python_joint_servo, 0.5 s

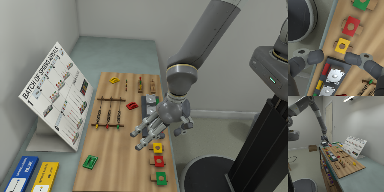R joints -26 42 -11 118 13 26 -21, 501 136 114, -1 0 -100, 97 24 -1, 36, tips 0 -34 159, 30 125 157, 0 25 159, -30 125 157. Torso joints 916. Base. Camera 686 673 708, -12 -79 -60, -99 9 8
arm.servo_j([-0.460, 0.739, -0.187, 2.051, 0.233, 0.448, -0.363])
arm.gripper.move(0.036)
arm.move_thumb(0.000, -0.034, 0.159)
arm.move_index(0.030, 0.125, 0.157)
arm.move_middle(0.000, 0.025, 0.159)
arm.move_ring(-0.030, 0.125, 0.157)
torso.move(0.916)
base.move(0.000, 0.000, 0.000)

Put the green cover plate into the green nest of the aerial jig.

arm.servo_j([-0.703, 0.862, -0.281, 1.852, 0.311, 0.566, -0.012])
arm.gripper.move(0.037)
arm.move_thumb(0.000, -0.031, 0.158)
arm.move_middle(0.000, 0.029, 0.161)
